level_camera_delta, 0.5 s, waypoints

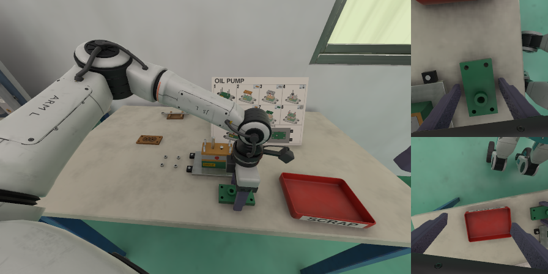R 370 157 112, -1 100 0, -92 -1 40, 128. L 99 416 234, 0 100 0, -8 0 -100, 77. Base. Head 24 38. Camera 430, 0 62 78, 100 0 0

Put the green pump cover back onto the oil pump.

R500500500 L500496501500500500471 E500500
